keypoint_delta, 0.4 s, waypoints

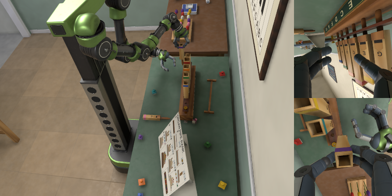R 83 1170 1460, -1 100 1, -97 -1 24, 24, tips 0 -19 143, 12 22 146, -12 21 146. L -8 1318 1410, 41 30 -86, 90 -26 34, 46, tips 0 32 145, 12 -31 146, -12 -31 147. Base. Camera 1481, -11 76 64, 99 14 0

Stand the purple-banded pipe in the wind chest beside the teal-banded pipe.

R502500497483500504511500492t500527487i500476491m500476491 L533498412401549468406556535t500500500i500501500m500500500 B500500500
